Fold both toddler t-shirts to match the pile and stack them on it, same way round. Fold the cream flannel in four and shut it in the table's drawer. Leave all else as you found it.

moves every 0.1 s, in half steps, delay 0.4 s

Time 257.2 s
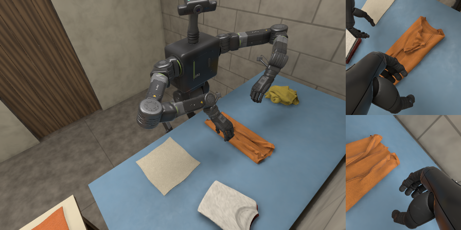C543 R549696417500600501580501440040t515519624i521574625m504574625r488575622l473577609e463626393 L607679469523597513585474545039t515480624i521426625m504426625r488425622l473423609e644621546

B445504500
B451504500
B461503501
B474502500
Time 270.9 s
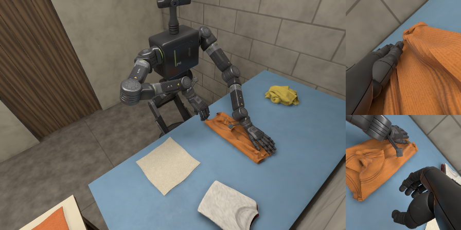C543 R525696454500600500580500440040t515519624i521574625m504574625r488575622l473577609e440626427 L603739420521593469450537578030t555396574i527356597m505346602r482355597l460377585e582678530

L500488502
L500478502
L500468500
L500464500
L500460500
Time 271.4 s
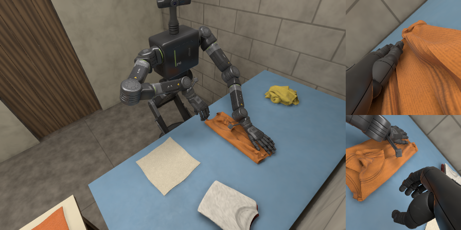C543 R525696454500600500580500440040t515519624i521574625m504574625r488575622l473577609e440626427 L603739420521593469450537578030t555396574i527356597m505346602r482355597l460377585e582678530

L498460502
L496460500
L496464500
L494470496
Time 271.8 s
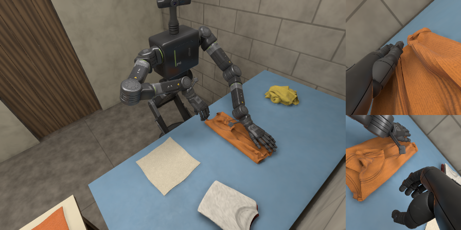C543 R525696454500600500580500440040t515519624i521574625m504574625r488575622l473577609e440626427 L603732420521593469450537578030t555396574i527356597m505346602r482355597l460377585e585677531

L494478496
L486482490
L478486487
L469488479
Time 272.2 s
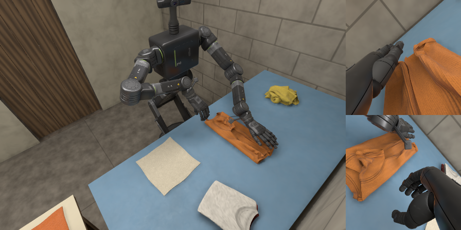C543 R525696454500600500580500440040t515519624i521574625m504574625r488575622l473577609e440626427 L602726419521593469450537578030t555396574i527356597m505346602r482355597l460377585e587675531

L463490473e475490469
L457490467e469488463
L455492465e463488461
L457494467e461490463
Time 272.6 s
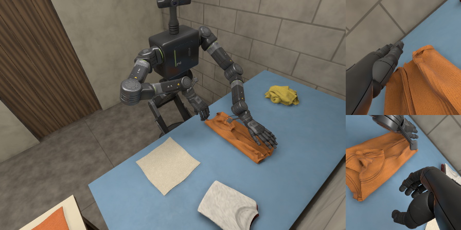C543 R525696454500600500580500440040t515519624i521574625m504574625r488575622l473577609e440626427 L598723416521593469450537578030t555396574i527356597m505346602r482355597l460377585e585674528

L459496471e465484463
L465504475e469480465
L469514477e467480465
L475526479e459484465
